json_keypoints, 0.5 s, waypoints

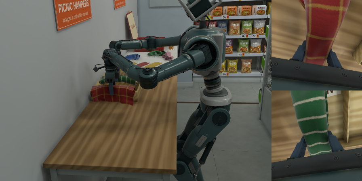R 552 -57 161, 0 1 -100, 1 -100 -1, 54. L 525 204 166, 0 0 -100, 1 -100 0, 49. Base. Camera 163 1684 706, 15 -93 -34, -99 -14 -4
{"right": {"points": [552.0, -59.0, 281.0, 551.9, -20.0, 161.5, 552.8, -94.4, 160.4]}, "left": {"points": [525.2, 204.0, 286.3, 525.5, 169.7, 166.3, 525.1, 238.6, 166.4]}, "base": [0.0, 0.0, 0.000]}

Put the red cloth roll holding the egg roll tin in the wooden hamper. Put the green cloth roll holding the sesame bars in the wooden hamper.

{"right": {"points": [552.4, -57.8, 281.4, 551.8, -21.2, 161.9, 553.2, -91.7, 161.0]}, "left": {"points": [525.4, 203.5, 286.5, 525.4, 170.4, 166.5, 525.7, 236.9, 166.6]}, "base": [1.2, -18.5, 0.000]}
